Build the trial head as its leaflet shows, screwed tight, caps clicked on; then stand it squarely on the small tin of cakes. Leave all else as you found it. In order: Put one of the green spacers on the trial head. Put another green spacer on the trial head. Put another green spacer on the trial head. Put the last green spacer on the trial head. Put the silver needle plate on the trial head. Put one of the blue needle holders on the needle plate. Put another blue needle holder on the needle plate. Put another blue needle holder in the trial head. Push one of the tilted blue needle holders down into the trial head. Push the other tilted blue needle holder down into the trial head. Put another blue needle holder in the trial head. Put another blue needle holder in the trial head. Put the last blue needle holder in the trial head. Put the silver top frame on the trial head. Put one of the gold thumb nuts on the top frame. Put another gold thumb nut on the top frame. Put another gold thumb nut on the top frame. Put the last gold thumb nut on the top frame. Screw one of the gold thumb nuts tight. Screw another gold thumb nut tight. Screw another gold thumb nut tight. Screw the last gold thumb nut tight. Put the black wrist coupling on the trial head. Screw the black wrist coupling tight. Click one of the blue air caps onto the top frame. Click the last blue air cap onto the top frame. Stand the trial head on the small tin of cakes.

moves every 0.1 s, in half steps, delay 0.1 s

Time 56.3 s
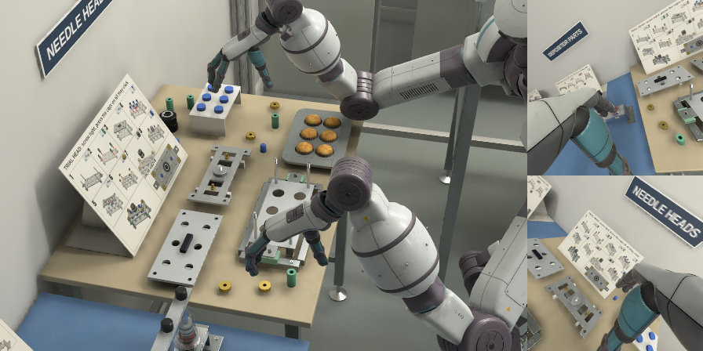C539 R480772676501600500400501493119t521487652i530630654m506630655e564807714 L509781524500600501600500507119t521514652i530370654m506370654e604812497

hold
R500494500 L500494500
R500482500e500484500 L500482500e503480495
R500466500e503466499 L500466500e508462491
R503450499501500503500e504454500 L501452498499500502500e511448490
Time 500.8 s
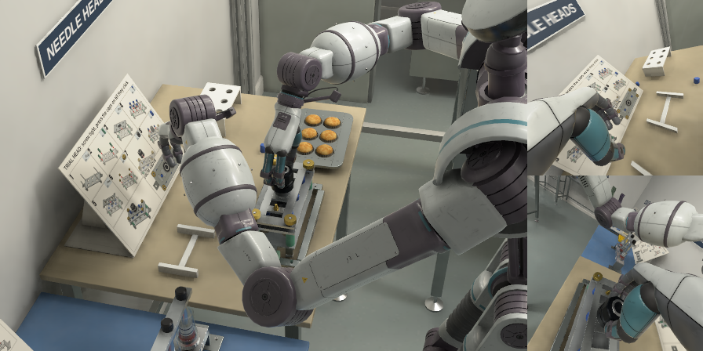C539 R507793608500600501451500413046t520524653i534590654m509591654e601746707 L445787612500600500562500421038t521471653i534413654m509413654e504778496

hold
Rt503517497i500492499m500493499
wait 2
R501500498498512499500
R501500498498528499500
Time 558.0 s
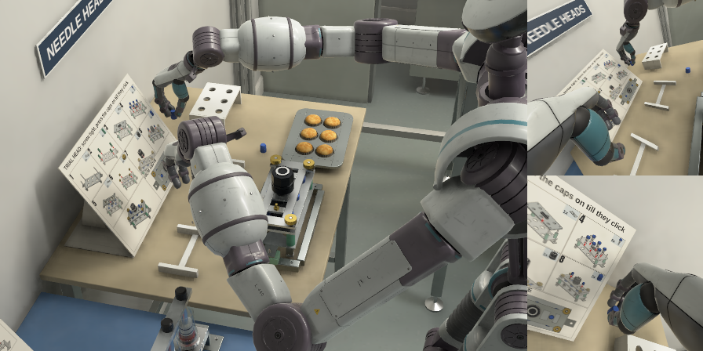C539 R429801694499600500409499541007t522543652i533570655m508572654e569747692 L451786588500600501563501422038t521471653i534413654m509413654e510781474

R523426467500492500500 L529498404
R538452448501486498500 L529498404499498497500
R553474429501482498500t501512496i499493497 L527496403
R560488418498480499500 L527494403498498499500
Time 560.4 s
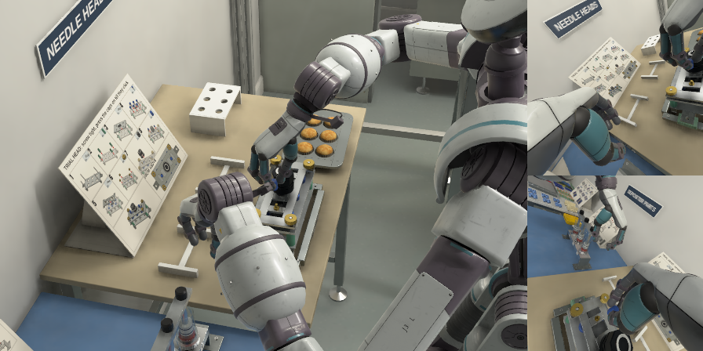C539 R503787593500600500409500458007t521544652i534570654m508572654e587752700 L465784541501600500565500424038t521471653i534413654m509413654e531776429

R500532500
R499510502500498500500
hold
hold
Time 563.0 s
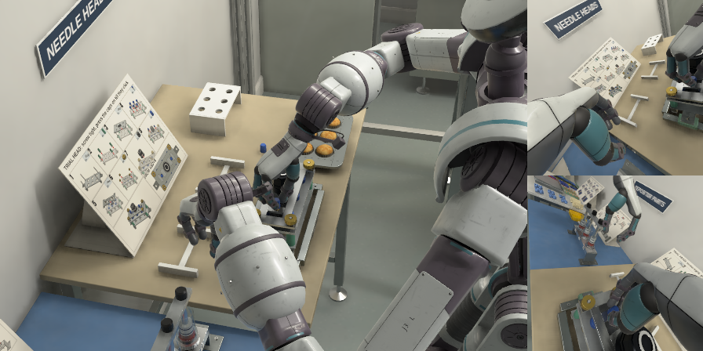C539 R504800592500600500410500456007t521543653i534569654m509572654e591758699 L465784541500600500565500424038t521471653i534413654m509413654e531776429

hold
Rt502512497i498494498
R500506500
R500508500
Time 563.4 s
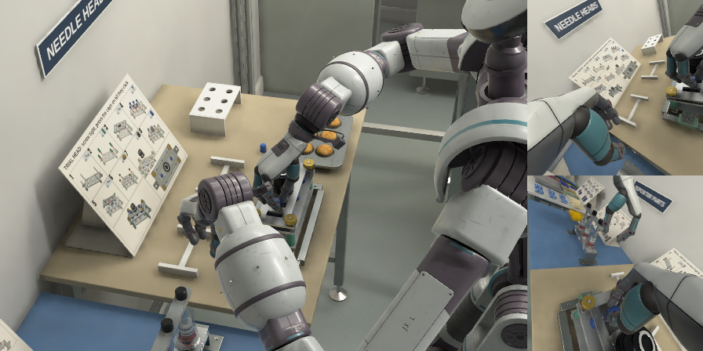C539 R504800592500600500410500456007t521543653i534569654m509572654e591758699 L465784541500600500565500424038t521471653i534413654m509413654e531776429

R500508500i499494498
hold
R498510499
hold
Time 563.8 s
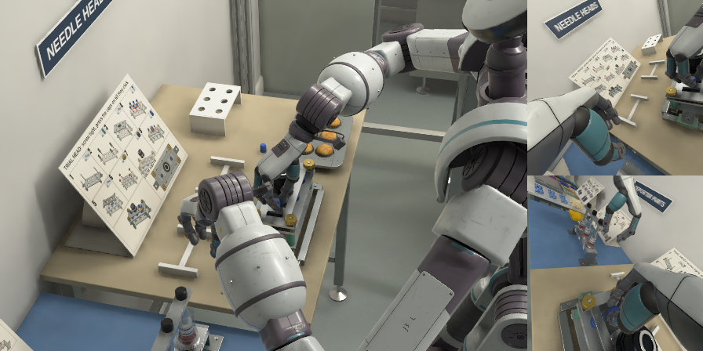C539 R504800592500600500410500456007t521543653i534569654m509571654e591758699 L465784541500600500565500424038t521471653i534413654m509413654e531776429

hold
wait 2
R498500499
hold
R498502499
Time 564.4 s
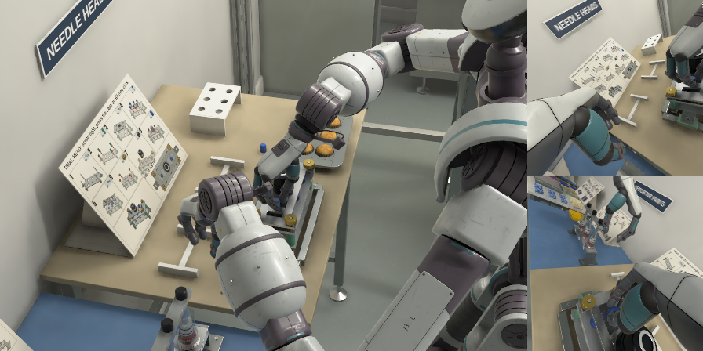C539 R504800592500600500410500456007t521543653i534569654m509571654e591758699 L465784541500600500565500424038t521471653i534413654m509413654e531776429

Rt503513496
R500500500
hold
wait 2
R500500500
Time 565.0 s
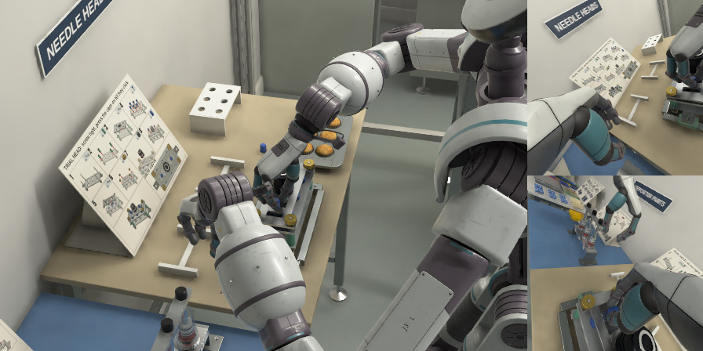C539 R504800592500600500410500456007t521543653i534569654m509572654e591758699 L465784541500600500565500424038t521471653i534413654m509413654e531776429

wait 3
Rt502510497i499495498m499496498 L500500500
Rt501504499i500498499m500498499
Rt500499500i500501500m501500500
Rm500501500
Rt500499500m500501500
Rt500499500i500501500m500501500
Rt500498500i500503500m500503500
Rt500493500i500509500m500507500
Rt500491500i499514500m500512500
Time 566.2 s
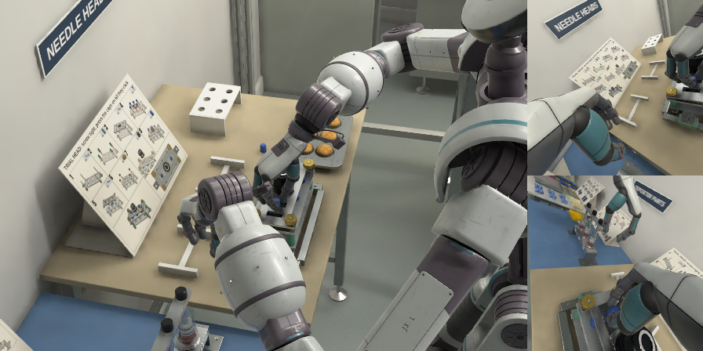C539 R504800592500600500410500456012t521540653i534572654m509574654e591758699 L465784541500600500565500424038t521471653i534413654m509413654e530776429

Ri500510500m500509500
Ri500505500m500504500
hold
hold
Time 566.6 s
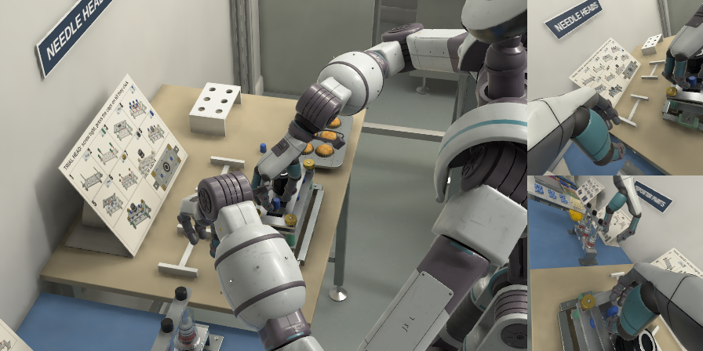C539 R504800592500600500410500456032t521532653i534584654m509584654e591758699 L465784541500600500565500424038t521471653i534413654m509413654e530776429

R501502498
R501506498
R499502497
R498496499
R500486500
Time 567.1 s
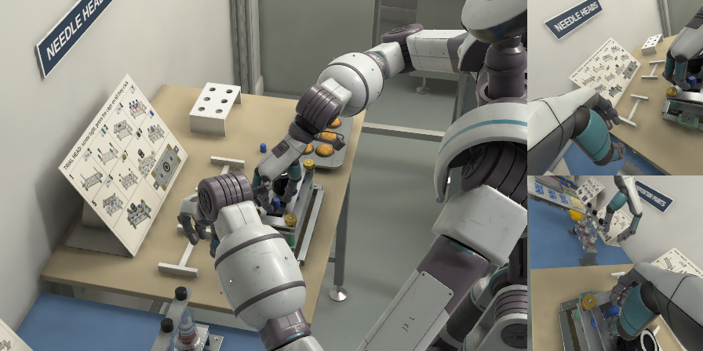C539 R504800591500600500410500456032t521532653i534584654m509584654e591759699 L465784541500600500565500424038t521471653i534413654m509413654e531776429

R502480501
R500476500
R500480500
R500488500
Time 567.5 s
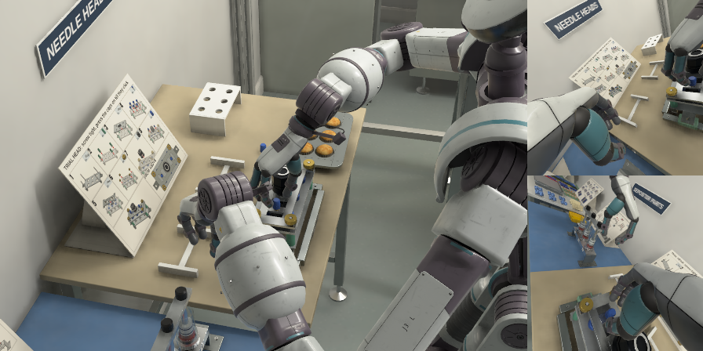C539 R504796591499600500410500456032t521532653i534584654m509584654e590757699 L465784541500600500565500424038t521471653i534413654m509413654e530776429

hold
hold
hold
Re500510496
Re509534487
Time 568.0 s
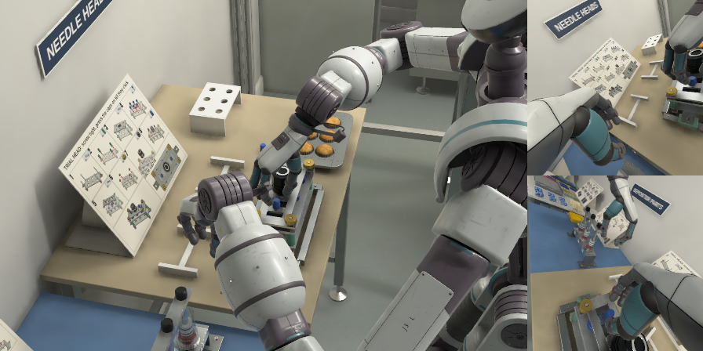C539 R504795591500600500410500456032t521532653i534584654m509584654e589757699 L465784541500600500565500424038t521471653i534413654m509413654e531776429

R500502500500502500500e515552476
Re516558472
Re516560468
R502502501e516564465
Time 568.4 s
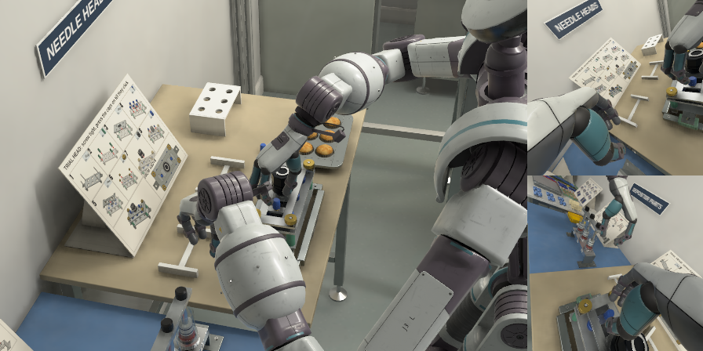C539 R504795591500600500410500457032t521532653i534584654m509584654e592766695 L465784541500600500565500424038t521471653i534413654m509413654e530776429

Re515562462
R501502503e514562459
R499500502e513560454
Re513560451
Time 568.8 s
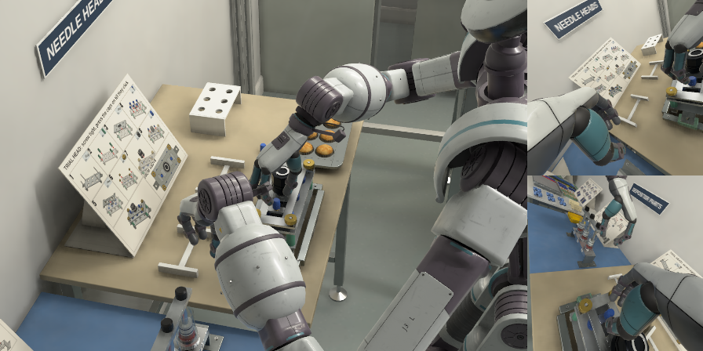C539 R504795591500600500410499456032t521531653i534584654m509584654e596779687 L465784541500600500565500424038t521471653i534413654m509413654e530776429

R500502500e511558445
Re511560443
R502502501501502498500e509558439
Re509552439
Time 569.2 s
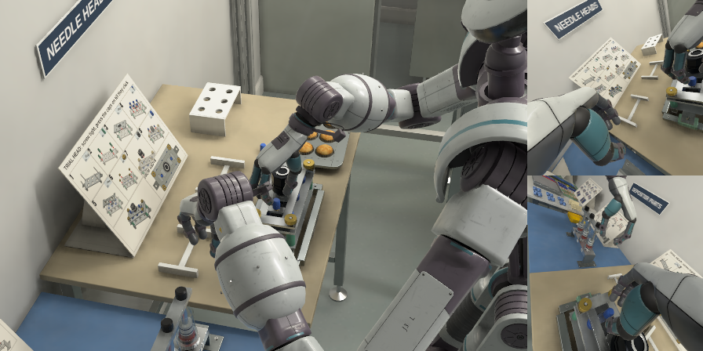C539 R504795591499600499410499456032t521531653i534584654m509584654e599792676 L465784541500600500565500424038t521471653i534413654m509413654e530776429

Re503532459
hold
hold
hold
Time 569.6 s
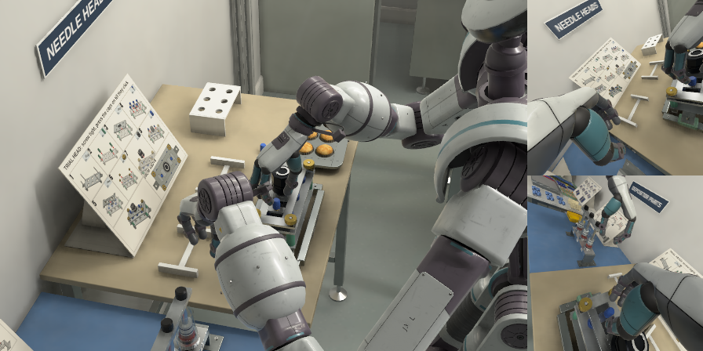C539 R504795591500600500410500457032t521531653i534584654m509584654e600800667 L465784541500600500565500424038t521471653i534413654m509413654e530776429

hold
R500478500
R500452500
R501432503
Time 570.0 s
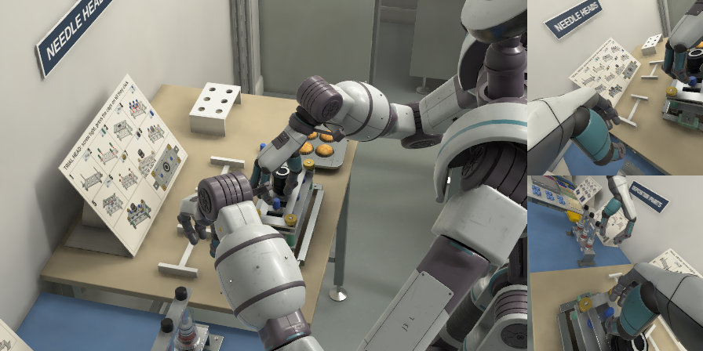C539 R504793591500600500410500457032t521531653i534584654m509584654e599799667 L465784541500600500565500424038t521471653i534413654m509413654e530776429

R499428509500502500500t500499500i500501500m500501500
R496444528500510500500
R495470552500520500500
R494500575501528498500
